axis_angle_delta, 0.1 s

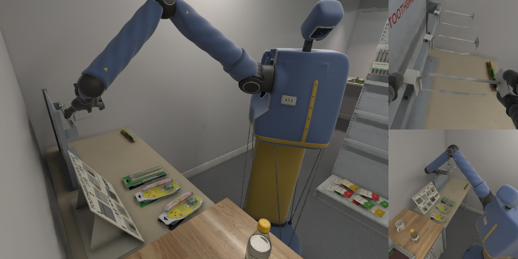R 426 -1022 1205, -55 -62 -56, -80 58 15, 136, tips 0 -81 178, 15 79 179, -15 76 179. Base. Camera 1246 -245 1582, -87 -23 -43, -26 96 2

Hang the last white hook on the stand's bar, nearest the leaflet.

position: 0.2 -0.2 -1.1; rotation: 0.55 -0.74 0.38 0.2; gripper: 12.1; thumb: 0.0 2.8 0.3; index: 0.0 -2.3 0.3; middle: 0.0 -1.9 0.2
base: 0.0 0.0 0.0
